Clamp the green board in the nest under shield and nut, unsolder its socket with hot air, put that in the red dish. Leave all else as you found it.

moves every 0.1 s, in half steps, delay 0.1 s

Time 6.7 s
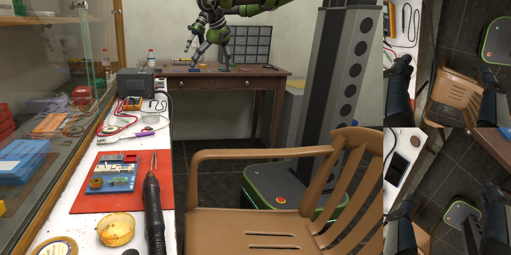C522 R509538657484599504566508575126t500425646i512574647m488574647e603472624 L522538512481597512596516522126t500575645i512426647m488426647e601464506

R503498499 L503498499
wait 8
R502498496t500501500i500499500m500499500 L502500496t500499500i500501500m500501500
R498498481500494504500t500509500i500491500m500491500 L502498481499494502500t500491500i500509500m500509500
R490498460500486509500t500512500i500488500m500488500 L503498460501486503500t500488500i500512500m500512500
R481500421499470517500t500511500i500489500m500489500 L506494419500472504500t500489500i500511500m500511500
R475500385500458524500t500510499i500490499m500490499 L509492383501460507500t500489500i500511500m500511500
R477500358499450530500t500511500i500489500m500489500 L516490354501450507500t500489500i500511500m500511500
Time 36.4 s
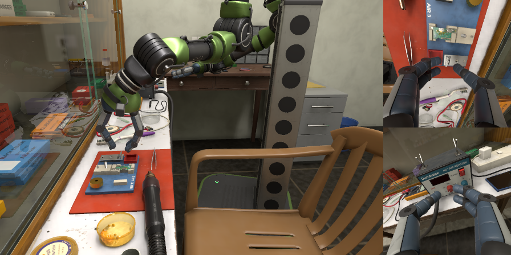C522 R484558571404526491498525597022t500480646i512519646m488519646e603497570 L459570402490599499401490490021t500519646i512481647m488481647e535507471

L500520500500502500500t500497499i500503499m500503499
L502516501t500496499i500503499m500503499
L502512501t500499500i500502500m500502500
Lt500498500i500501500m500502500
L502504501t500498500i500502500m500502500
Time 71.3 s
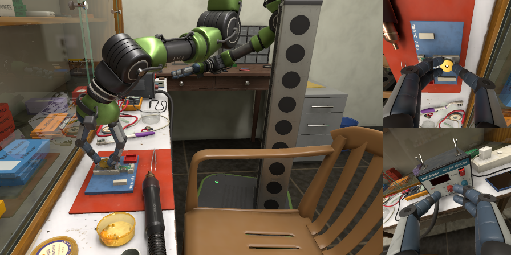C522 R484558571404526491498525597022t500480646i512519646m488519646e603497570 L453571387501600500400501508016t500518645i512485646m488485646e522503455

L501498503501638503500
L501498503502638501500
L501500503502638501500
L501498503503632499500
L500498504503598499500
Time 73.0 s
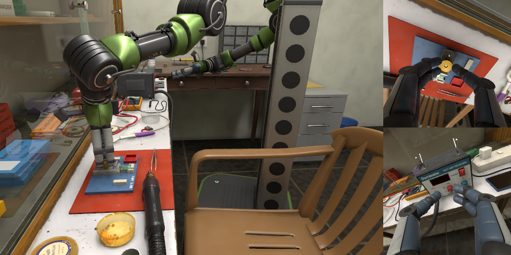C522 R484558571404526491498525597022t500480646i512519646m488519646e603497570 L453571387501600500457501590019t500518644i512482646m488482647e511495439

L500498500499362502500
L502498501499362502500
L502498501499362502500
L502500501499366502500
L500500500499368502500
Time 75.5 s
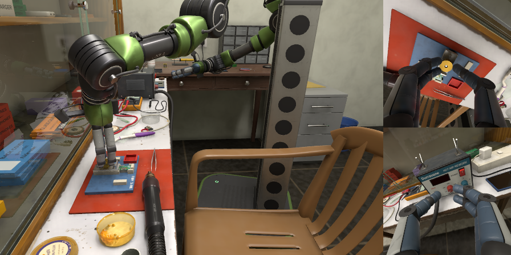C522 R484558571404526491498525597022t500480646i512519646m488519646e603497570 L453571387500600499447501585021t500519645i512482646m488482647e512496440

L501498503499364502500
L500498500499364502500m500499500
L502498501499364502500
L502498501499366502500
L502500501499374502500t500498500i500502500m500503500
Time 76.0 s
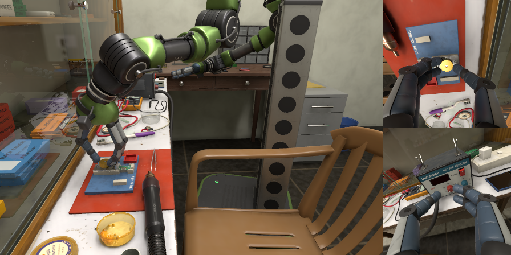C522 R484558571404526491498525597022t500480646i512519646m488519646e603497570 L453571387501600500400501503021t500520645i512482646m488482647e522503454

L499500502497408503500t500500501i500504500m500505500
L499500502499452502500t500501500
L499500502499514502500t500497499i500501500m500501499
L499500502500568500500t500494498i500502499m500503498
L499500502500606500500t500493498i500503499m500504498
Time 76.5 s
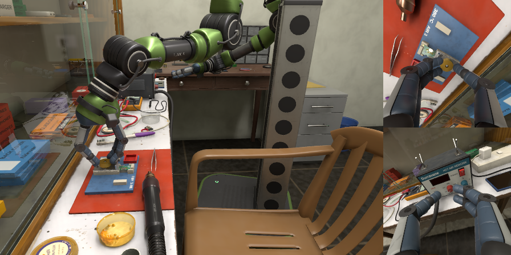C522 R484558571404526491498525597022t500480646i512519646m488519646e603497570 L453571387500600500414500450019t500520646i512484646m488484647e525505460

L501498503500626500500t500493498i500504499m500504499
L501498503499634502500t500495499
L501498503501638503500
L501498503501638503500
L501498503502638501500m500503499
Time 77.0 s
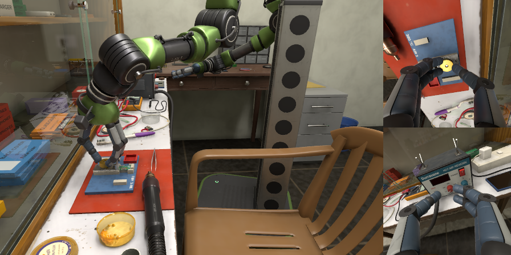C522 R484558571404526491498525597022t500480646i512519646m488519646e603497570 L453571387501600499405501531016t500518645i512484646m488485646e520502451

L501498503502638501500
L501498503500638500500
L501498503502610501500
L501498503503568499500
hold
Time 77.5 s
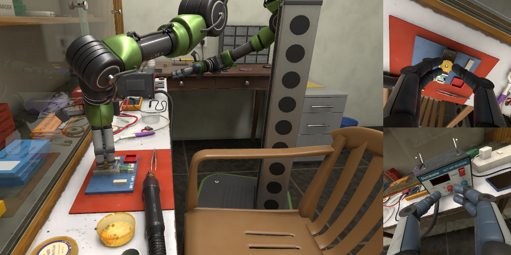C522 R484558571404526491498525597022t500480646i512519646m488519646e603497570 L453571387499600499472501596016t500517645i512484646m488485646e509493437

hold
hold
L501498503m500503499
L501498503500498500500t500499499i500502499m500501499
L501496503499488502500t500501500i500499500m500499500
L499496502497452501500t500502500i500499500m500499500
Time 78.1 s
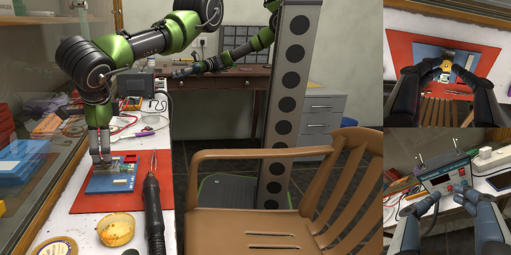C522 R484558571404526491498525597022t500480646i512519646m488519646e603497570 L453571387500600500484500599016t500517645i512483647m488484646e507492435

L500496500498412499500t500502500i500499500m500499500
L500498500500380500500i500499500m500499500
L502498501502368501500
L502498501501364503500
L502498501499362502500m500499500
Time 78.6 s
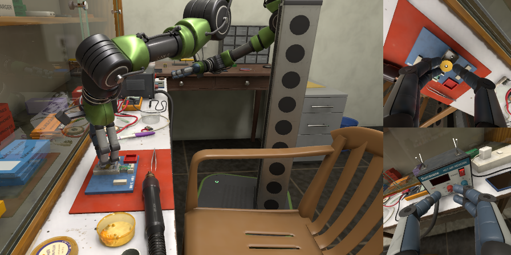C522 R484558571404526491498525597022t500480646i512519646m488519646e603497570 L453571387501600500432501573020t500519645i512482647m488482646e514497443

L502498501499362502500
L501498503499364502500
L500500500499368502500
L500500500497374501500t500501501i500503500m500502500
L498500499497408501500t500499500i500502500m500501500
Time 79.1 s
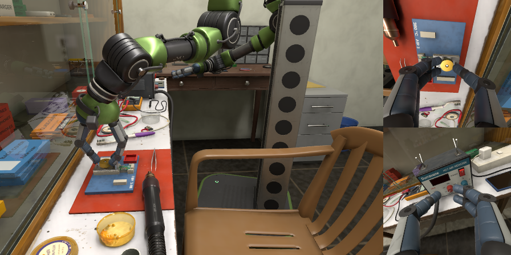C522 R484558571404526491498525597022t500480646i512519646m488519646e603497570 L453571387501600501401501484021t500519645i512481647m488481646e523504456

L499500502499452502500t500496499i500504499m500503499
L499498502499514502500t500495498m500503499
L501500503500568500500t500495499i500504499m500504499
L501500503500606500500t500496499
L501500503500626500500i500504498
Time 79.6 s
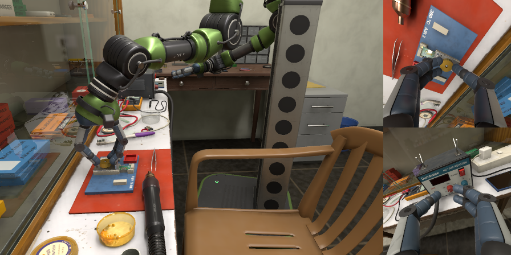C522 R484558571404526491498525597022t500480646i512519646m488519646e603497570 L453571387500600500409500460017t500518645i512484647m488484646e524504459

L501500503501634503500i500504499
L501498503501638503500t500496499
L501498503502638501500i500503499
L501498503502638501500
L501498503502638501500
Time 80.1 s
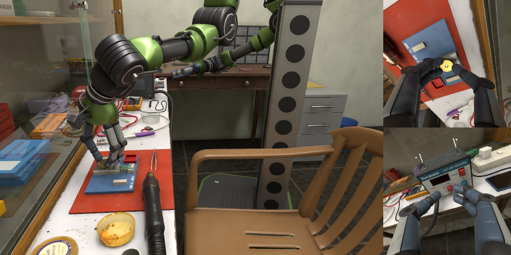C522 R484558571404526491498525597022t500480646i512519646m488519646e603497570 L453571387500600499413501550016t500518645i512485646m488485646e518500448

L501498503502638501500
L501496503502610501500t500498500i500502500m500501500
Lt500501500i500500501m500499500
L501496503501498498500t500502500i500499500
L501496503501436498500
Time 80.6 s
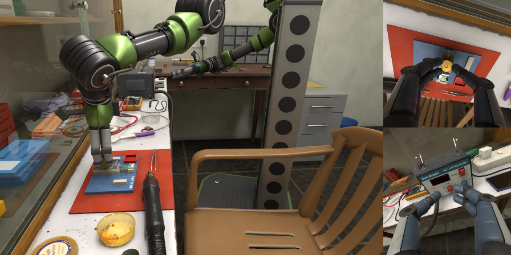C522 R484558571404526491498525597022t500480646i512519646m488519646e603497570 L453571387499600500480500598016t500517645i512484647m488485646e508492436

L501498503500392500500m500499500
L502498501500370500500
L502498501499362502500
L500496500499362502500t500499500
L500498500499362502500
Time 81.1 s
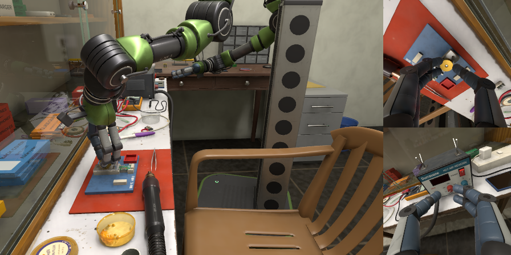C522 R484558571404526491498525597022t500480646i512519646m488519646e603497570 L453571387501600500424501565019t500519645i512483646m488483646e516498444

L500498500499362502500
L500500500499364502500
L500500500497368501500
L500500500497392503500t500501500m500499500
L500500500497434503500t500497500i500502500m500502500
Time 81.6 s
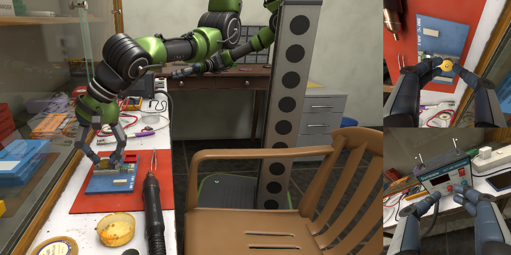C522 R484558571404526491498525597022t500480646i512519646m488519646e603497570 L453571387501600501404501473018t500519645i512483646m488483646e523504457

L499500502499490502500t500495499i500503499m500503499
L501498503500548500500
L501500503500592500500i500504499m500504499
L501500503500620500500i500504499
L501500503502632501500m500502500
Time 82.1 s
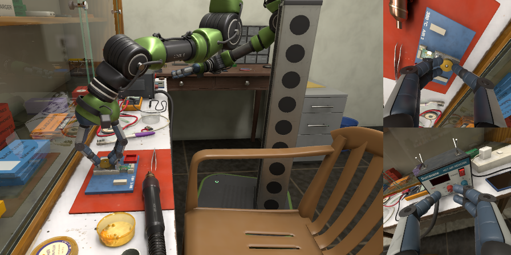C522 R484558571404526491498525597022t500480646i512519646m488519646e603497570 L453571387501600500405501468016t500517645i512484646m488485645e524504458

L500500504502636501500m500501500
L500500504502638501500
L501500503502638501500t500496499
L501502503502640501500
L502502501502640501500
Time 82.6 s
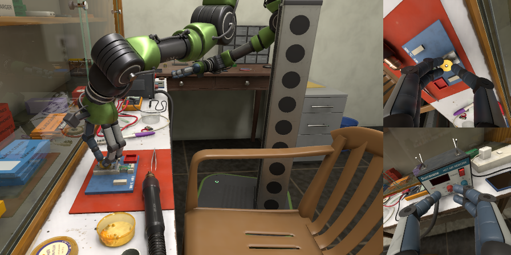C522 R484558571404526491498525597022t500480646i512519646m488519646e603497570 L453571387501600499419501559013t500516645i512485646m488486645e517499446

L501500503503626499500i500504499
L503500503503586499500
Lt500497499m500502500
hold
L503502503501504498500t500496499i500504499m500503499
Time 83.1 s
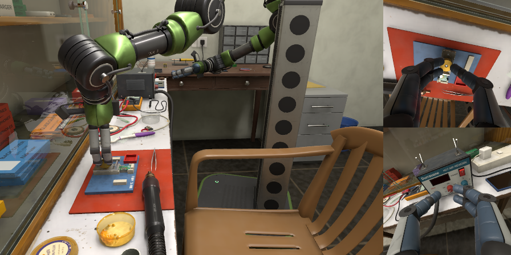C522 R484558571404526491498525597022t500480646i512519646m488519646e603497570 L453571387499600500482500598011t500514644i512487646m488486645e508492436

hold
hold
L501500503501498498500
L501500503501494498500t500500499i500502499m500502500
L501502503500486500500t500505501i500498500m500498500
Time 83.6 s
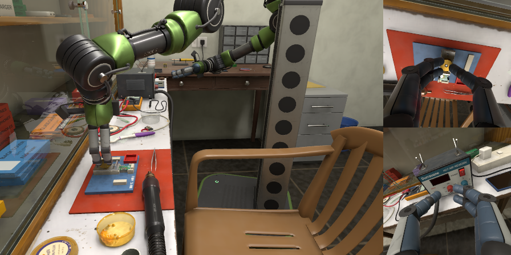C522 R484558571404526491498525597022t500480646i512519646m488519646e603497570 L453571387499600500484500599009t500512643i512486646m488486645e507492435

L501506503498478499500t500510502i500494501m500494501
L501510503498478499500t500510502i500492501m500493501
L501514503501482498500t500501502i500500501m500500502
L502510501500488500500t500495499i500504499m500503500
L502504501500494500500t500493498i500507498m500506498
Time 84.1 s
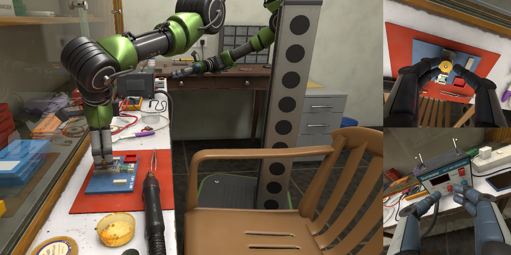C522 R484558571404526491498525597022t500480646i512519646m488519646e603497570 L453572388500600500473500596022t500520645i512481647m488481647e508493436

Lt500493498i500507498m500506498
L502500501500502500500t500493498m500507498
L502500501500520500500t500492497i500507498
L502500501500538500500t500491497m500508498
L502500501500556500500t500490497i500508498
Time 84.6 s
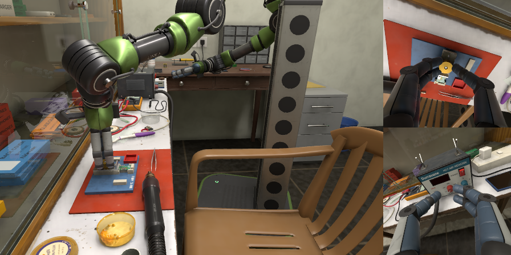C522 R484558571404526491498525597022t500480646i512519646m488519646e603497570 L453573387500600500473500596017t500518645i512483646m488483646e508492436

L503498503500562500500t500491497m500507498
L501498503500548500500t500490496i500509497
Lt500489496i500510497m500508498
L502498501500510500500i500511496m500508497
Lt500489496
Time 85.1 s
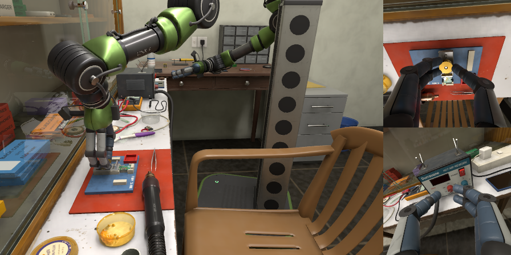C522 R484558571404526491498525597022t500480646i512519646m488519646e603497570 L453573387500600500507500600016t500517645i512483647m488484646e504489433

hold
hold
L499490502500472500500t500494498i500505498m500504499
L499484502500446500500t500499500i500500501m500500501
L499486502500438500500t500501500i500498500m500499500
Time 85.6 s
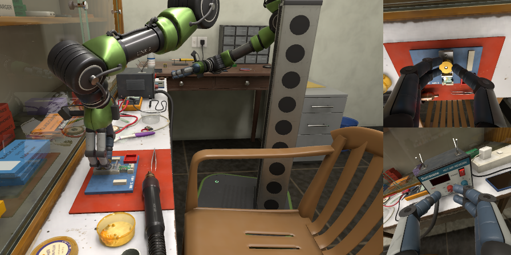C522 R484558571404526491498525597022t500480646i512519646m488519646e603497570 L453573387500600500501500600017t500517645i512483647m488483646e504489433

L502492501500450500500t500503500i500497500m500498500
L502504501500468500500m500498499
L504510502500480500500t500501501i500501500m500501500
L502510501t500495499i500506499m500505499
Lt500497500i500504500m500503500
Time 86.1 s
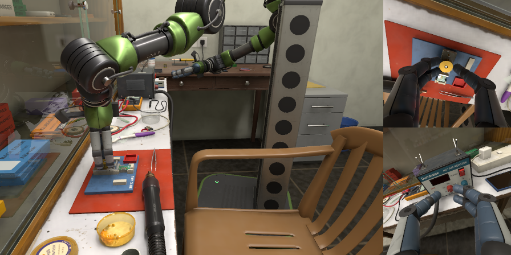C522 R484558571404526491498525597022t500480646i512519646m488519646e603497570 L453572387500600500471500596022t500520645i512481647m488481647e508492436

Lt500498499i500502499
Lt500494498i500504498m500504499
Lt500489496i500508497m500508497
L501498503500502500500t500488496i500510497m500509497
L502498501500518500500t500488496i500510497m500509497
L502498501499538502500
L504498502499558502500
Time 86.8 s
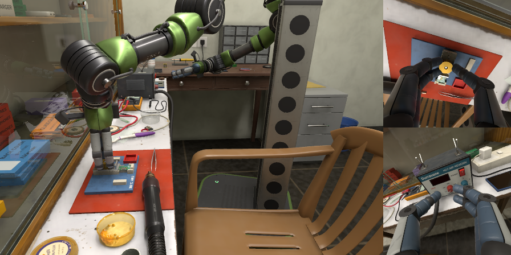C522 R484558571404526491498525597022t500480646i512519646m488519646e603497570 L453573387500600500475500597017t500517645i512483646m488484646e508492436

L502498501500564500500t500491497i500509498m500507498
L501498503500548500500t500490496i500510496m500507497
Lt500489496i500511496
L499498502500510500500
Lm500506498
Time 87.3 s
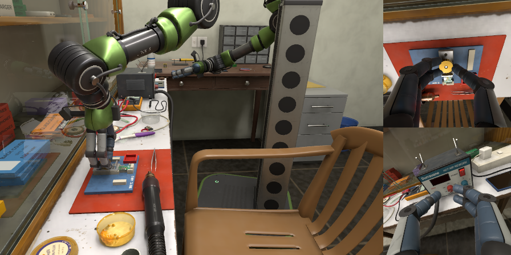C522 R484558571404526491498525597022t500480646i512519646m488519646e603497570 L453573387500600500507500600016t500517645i512482646m488486646e504489433

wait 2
L499496502t500495498i500506498m500503499
L499494502t500501500i500501500m500501500
L499488502500490500500t500502500i500499500m500499500
L499484502500482500500t500502500i500497500m500497500
L499484502t500502500
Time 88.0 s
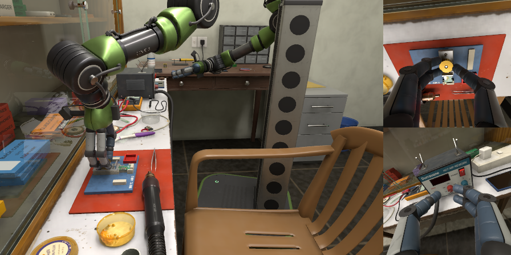C522 R484558571404526491498525597022t500480646i512519646m488519646e603497570 L453573387500600500507500600019t500519645i512481647m488485646e504489433

L501490503500490500500
Lm500500499
Lm500499500
hold
Lm500498500
Lt500501501
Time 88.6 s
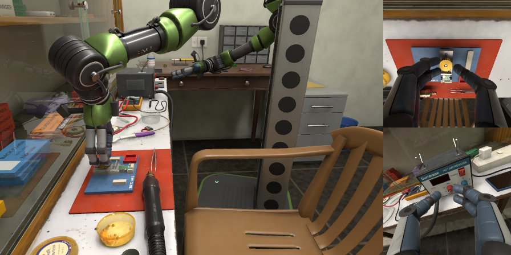C522 R484558571404526491498525597022t500480646i512519646m488519646e603497570 L453571387500600500500500600024t500521645i512479647m488481646e505490434

L502494501499494502500t500507501i500495500m500493501
L502488501499482502500m500493501
L507478494499464502500t500505500
L515470482501442503500i500498500
L532468460501426507500
L550474433499416513500
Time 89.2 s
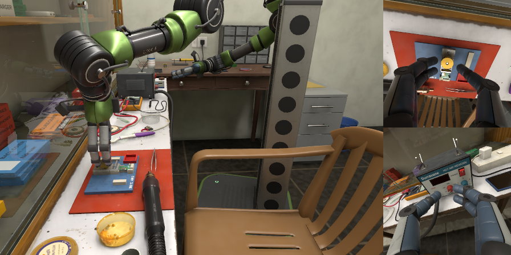C522 R484558571404526491498525597022t500480646i512519646m488519646e603497570 L453568386500600500483500598036t500527646i512474647m488474647e508492436

L567480412499412517500
L574486400498412519500
L578486397498412519500
L576488396496412518500
L576486396496412518500
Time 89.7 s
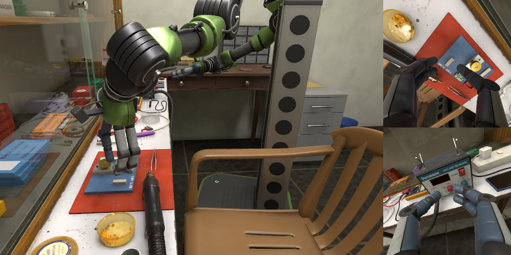C522 R484558571404526491498525597022t500480646i512519646m488519646e603497570 L466564369490599497429495570037t500527646i512474647m488474647e520496436

L575486398496412518500
L575486398496414518500
L574488400497414516500
L568488410496424514500
L552490429497438512500
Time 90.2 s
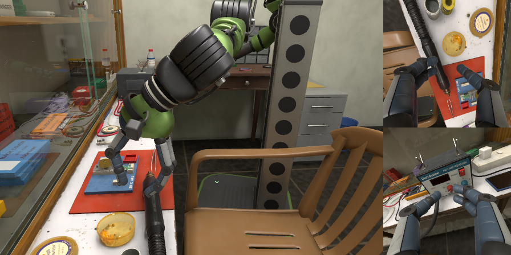C522 R484558571404526491498525597022t500480646i512519646m488519646e603497570 L481562347483598486402485515037t500527646i512474647m488474647e529497435

L534492454497460507500
L517496477498478504500
hold
hold
hold
